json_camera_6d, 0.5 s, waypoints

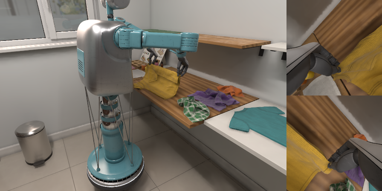R 256 -146 1267, -28 93 23, 82 11 56, 0, tips 15 38 125, 21 50 125, 7 49 125. L 68 -278 1570, -28 93 24, -82 -11 -56, 0, tips 15 -38 125, 21 -52 126, 5 -54 126. Base. Camera 1328, -2 -91 -41
{"right": {"position": [0.256, -0.146, 1.267], "rotation": [-0.501, -0.343, 0.795, 0.820, 0.105, 0.562], "gripper": 0.000, "thumb": [0.015, 0.038, 0.125], "index": [0.021, 0.050, 0.125], "middle": [0.007, 0.049, 0.125]}, "left": {"position": [0.068, -0.278, 1.570], "rotation": [0.493, 0.352, -0.796, -0.824, -0.106, -0.557], "gripper": 0.000, "thumb": [0.015, -0.038, 0.125], "index": [0.021, -0.052, 0.126], "middle": [0.005, -0.054, 0.126]}, "base": [0.000, 0.000, 0.000]}

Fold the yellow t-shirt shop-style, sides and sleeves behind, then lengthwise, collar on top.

{"right": {"position": [0.261, -0.143, 1.270], "rotation": [-0.500, -0.343, 0.795, 0.822, 0.100, 0.561], "gripper": 0.000, "thumb": [0.020, 0.077, 0.104], "index": [0.018, 0.023, 0.110], "middle": [0.005, 0.039, 0.118]}, "left": {"position": [0.072, -0.276, 1.574], "rotation": [0.493, 0.351, -0.796, -0.824, -0.105, -0.557], "gripper": 0.000, "thumb": [0.020, -0.078, 0.103], "index": [0.018, -0.024, 0.111], "middle": [0.005, -0.040, 0.118]}, "base": [0.000, -0.001, 0.000]}
